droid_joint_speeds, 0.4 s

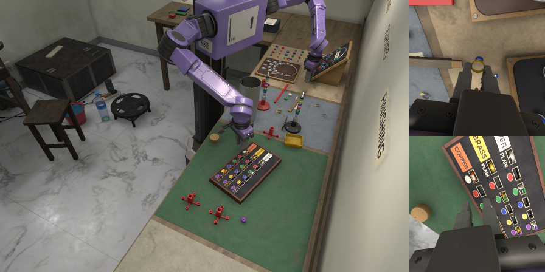R joints 115 56 39 89 -47 -69 -44, 526 -363 108, 0 13 -99, 99 -16 -2, 20. L joints 119 80 31 125 -83 -73 -107, 367 333 57, 1 -2 -100, -13 99 -2, 20. Torso joints 800. Base. Camera 1038 -969 930, -56 44 -70, 63 78 -1

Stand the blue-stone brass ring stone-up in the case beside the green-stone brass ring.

[0.26, -0.05, 0.00, 0.58, 0.27, 0.39, 1.36, 0.78, -0.08, -0.44, 0.33, 0.03, 0.52, 0.49, 1.02, 1.00, 0.006, 0.000, 0.000, 0.000]
